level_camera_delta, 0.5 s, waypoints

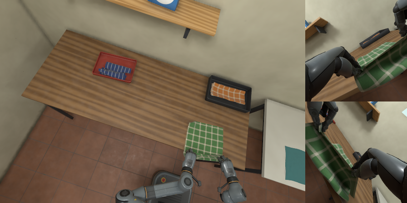R 581 1048 -28, 14 86 49, -21 -45 87, 0, tips 18 38 125, 24 52 126, 6 48 125, -14 43 57. L 383 1061 11, 24 87 42, -23 47 -85, 0, tips 17 -39 125, 24 -52 125, 6 -50 125, -14 -42 56. Base. Camera 1146, 11 94 33, 99 -11 0

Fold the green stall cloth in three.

R500497498503500499500t500516495i499489496m500495497r500499501 L499499500501500500500t501485495i499509497m500505498r500501500 B500500500
